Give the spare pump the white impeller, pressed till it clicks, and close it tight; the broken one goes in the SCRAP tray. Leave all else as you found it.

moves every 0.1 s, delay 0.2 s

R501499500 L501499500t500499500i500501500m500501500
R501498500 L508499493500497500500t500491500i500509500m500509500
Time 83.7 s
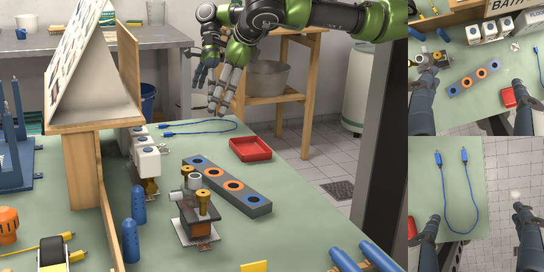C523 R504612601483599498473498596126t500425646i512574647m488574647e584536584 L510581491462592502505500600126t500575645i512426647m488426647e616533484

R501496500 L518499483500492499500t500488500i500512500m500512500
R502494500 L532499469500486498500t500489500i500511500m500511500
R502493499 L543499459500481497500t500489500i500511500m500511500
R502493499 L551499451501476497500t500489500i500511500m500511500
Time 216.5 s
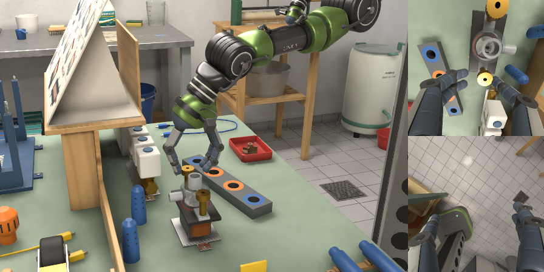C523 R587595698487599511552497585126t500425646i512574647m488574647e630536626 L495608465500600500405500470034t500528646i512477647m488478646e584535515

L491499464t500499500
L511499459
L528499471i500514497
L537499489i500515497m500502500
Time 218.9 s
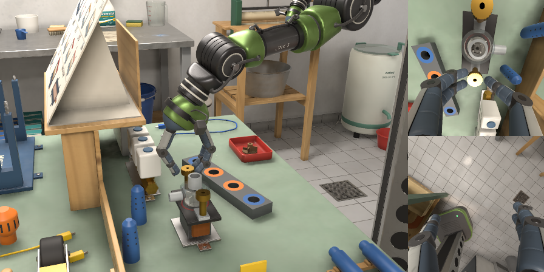C523 R588595699487599511552498585126t500425646i512574647m488574647e630536626 L493608460500600500404500471029t500524646i512478647m488477646e580534512

L501499500
hold
hold
hold
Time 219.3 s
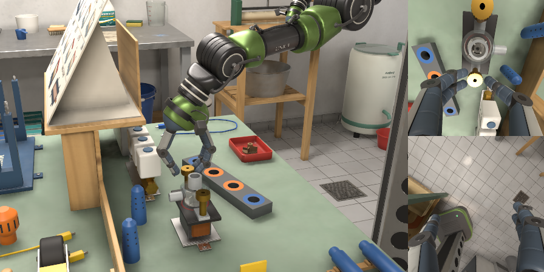C523 R588595699487599511552497585126t500425646i512574647m488574647e630536626 L493608460500600500404500471029t500524646i512478647m488477646e580534512

L499500512
L494501520
L485501511
L480500490
L492499471
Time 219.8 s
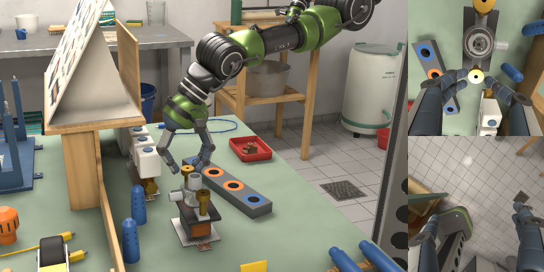C523 R588595699487599511552497585126t500425646i512574647m488574647e630536626 L492608464500600500404500471029t500524646i512478647m488477646e580534513

L510499463
L527499474i500515497
L538498487i500516496
L530499515i500505499m500508499
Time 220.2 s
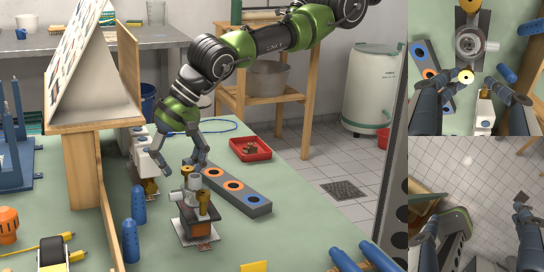C523 R588596700487599511552498585126t500425646i512574647m488574647e630536626 L490608458501600501405501470036t500524646i512470648m488471648e577533509

L515500533i500500501m500502500
L490499533i500498501
L476501527
L481501507t500486497i500499500
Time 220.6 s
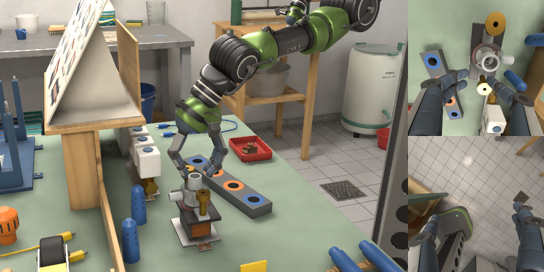C523 R587595698487598511552497585126t500425646i512574647m488574647e630536626 L499607458499600498405499469039t500534647i512478647m488477647e585535515

L493497486t500490498
L502498481t500498500
hold
Lt500502501
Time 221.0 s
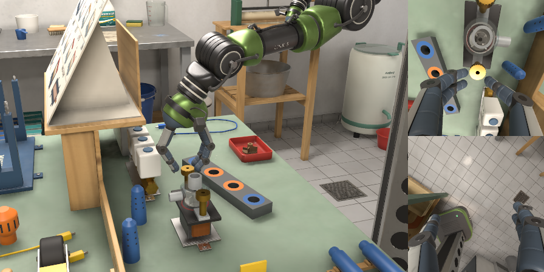C523 R587596700487599511552498585126t500425646i512574647m488574647e630536626 L493608462500600499404500470027t500522645i512477647m488477647e580534512

hold
Lt500501500
hold
hold
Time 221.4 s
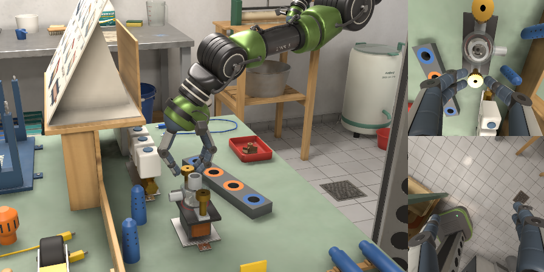C523 R588595698487599511552497585126t500425646i512574647m488574647e630536626 L493608459500600500404500471029t500523646i512477647m488477647e580534512

L501499501
L501499501
hold
hold
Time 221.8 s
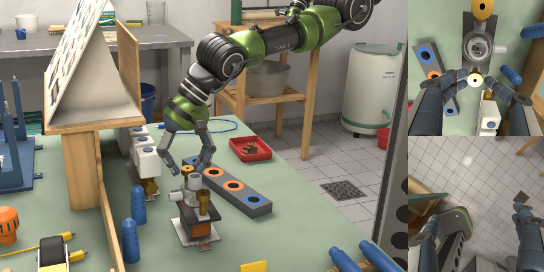C523 R588595699487599511552498585126t500425646i512574647m488574647e630536626 L493608460500600500404500471030t500524646i512477647m488477647e580534512

hold
L500500500501495498500t500495500i500504500m500505500
L499501499501491496500t500494500i500505500
L499500499501492496500i500505500m500505500
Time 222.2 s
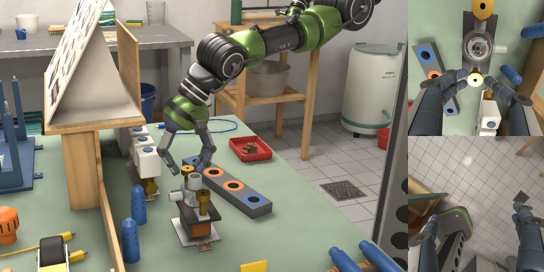C523 R588595699487599511552497585126t500425646i512574647m488574647e630536626 L493608460500600500405500470029t500524646i512477647m488477647e580534512

Lt500494500i500505500m500505500
Lt500499500i500501500m500501500
L501500500500502500500t500484493i500514495m500513495
L501500501500519500500t500469482i500527488m500525488
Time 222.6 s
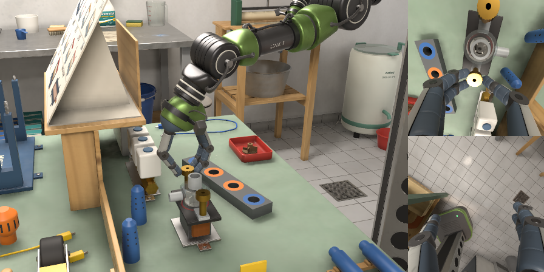C523 R588595699487599511552498585126t500425646i512574647m488574647e630536626 L493608460504600501407504463020t500518646i512480647m488482647e578533511

L501500501500537500500t500464477i500531484m500529485
L502499501501553500500t500468480i500528486m500526487
L502499501501560501500t500466477i500532483m500527486
L502499501501563501500t500463474i500535481m500529484
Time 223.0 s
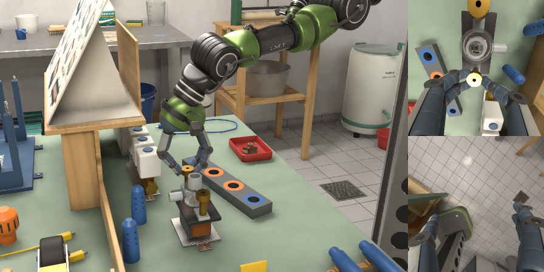C523 R588595699487599511552497585126t500425646i512574647m488574647e630536626 L493608460505600500401505489014t500515644i512481647m488486645e577533509

L502498500500562501500t500463475
L500498497500545502500i500539479m500521489
Lt500466477i500542477m500506498
L498498494501508501500t500470481i500542478m500507497
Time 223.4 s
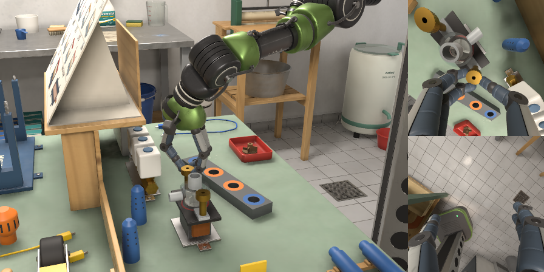C523 R588596699487599511552498585126t500425646i512574647m488574647e630536626 L493608462504600497419505558003t500511642i512477647m488505636e571530503

L497498493500503501500
hold
Lt500469480i500543477m500508495
L497498494t500474485i500536483m500506496
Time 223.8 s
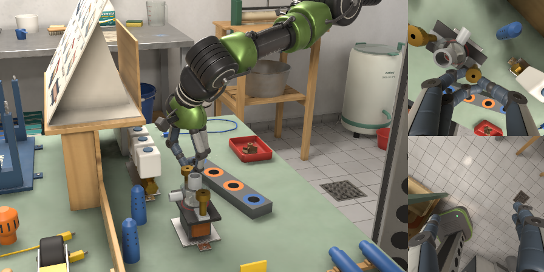C523 R588596699487599511552498585126t500425646i512574647m488574647e630536626 L494608462504600498426504567002t500511642i512477647m488505637e571530502

L498498497t500490496i500515496m500502499
L500499500t500501500i500499500m500499500
L501499500t500502500i500498500m500498500
Lt500503499i500498499m500497500
L502499499t500503500i500497500m500495501
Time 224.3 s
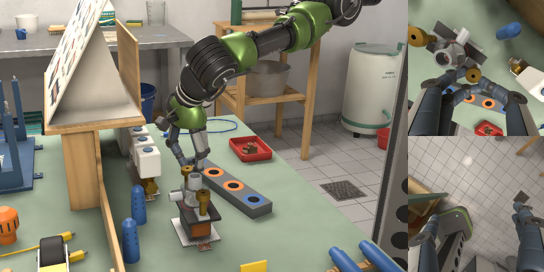C523 R588595699487599511552498585126t500425646i512574647m488574647e630536626 L494608462503600497426504568006t500513642i512475648m488505637e571530503

Lt500514502i500491499m500476506
Lt500528502i500484499m500464508
L501498500t500531502i500478499m500448507
L501488500t500522501m500457503
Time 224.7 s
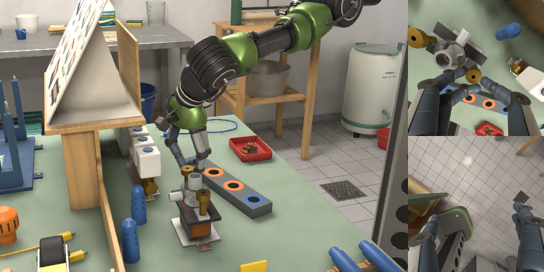C523 R587595699487599511552497585126t500425646i512574647m488574647e630536626 L494608462503600497427504568023t500522643i512469647m488494640e572530503

L502476500498499501500i500492500m500479501
L507462504493496507500m500496500
L514455509486493514500
L526458516481491519500
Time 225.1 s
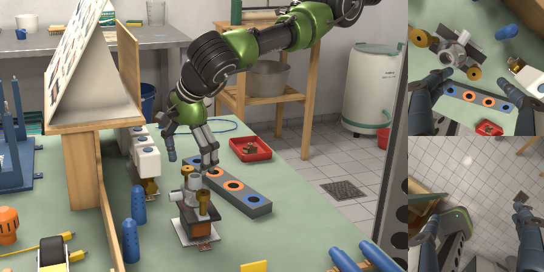C523 R588595699487599511552497585126t500425646i512574647m488574647e630536626 L494603462502600496426504567081t500548645i512451647m488449646e575532506

L535467521479491519500
L536480521482492516500m500501500
L529490516487494511500
L517497509493497506500
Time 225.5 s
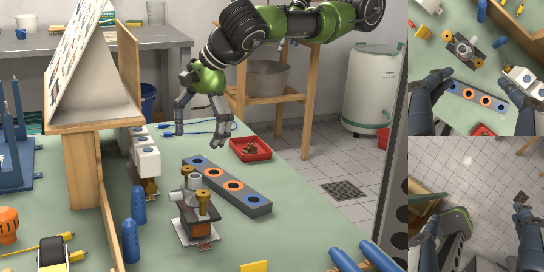C523 R588595699487599511552497585126t500425646i512574647m488574647e630536626 L502590467482595474419501559080t500549645i512452647m488451646e599536524

L508500503
hold
hold
hold
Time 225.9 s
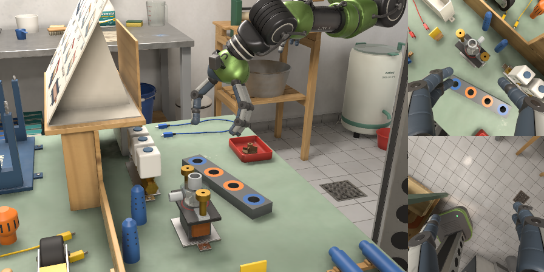C523 R588595699487599511552498585126t500425646i512574647m488574647e630536626 L508588470476591465417500556080t500549645i512452647m488452646e606535529

hold
hold
hold
L501501499
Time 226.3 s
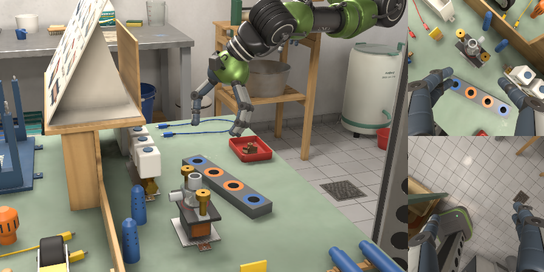C523 R588595699487599511552498585126t500425646i512574647m488574647e630536626 L508588470477591465417500556080t500549645i512452647m488452646e606535529

hold
hold
hold
hold
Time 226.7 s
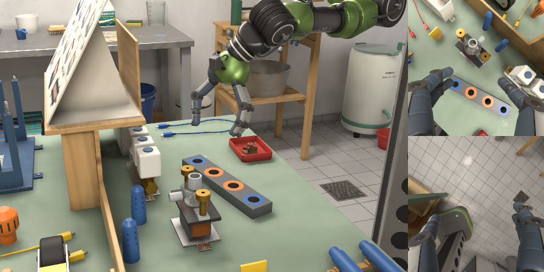C523 R588595699487599511552498585126t500425646i512574647m488574647e630536626 L508588470477591465417500556080t500549645i512452647m488452646e606535529

hold
hold
hold
hold
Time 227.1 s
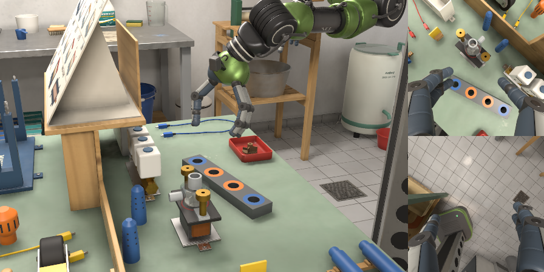C523 R588595699487599511552498585126t500425646i512574647m488574647e630536626 L508588470477591465417500556080t500549645i512452647m488452646e606535529

hold
hold
hold
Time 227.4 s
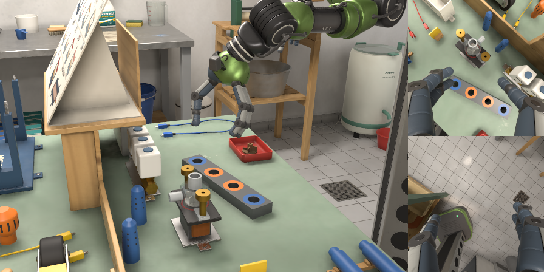C523 R588595699487599511552498585126t500425646i512574647m488574647e630536626 L508588470477591465417500556080t500549645i512452647m488452646e606535529

hold
hold
hold
hold
hold
hold
L501499499
done
